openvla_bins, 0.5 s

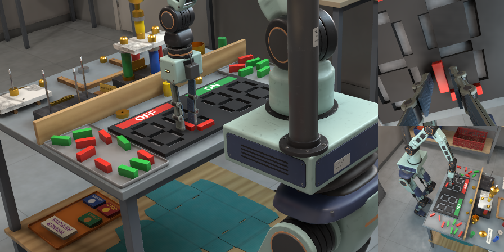R -7 -18 1673, 8 90 43, 74 -34 58, 30. Base. Camera 750, -8 -90 -43

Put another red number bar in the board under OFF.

116 113 110 128 128 128 56 128 128 128
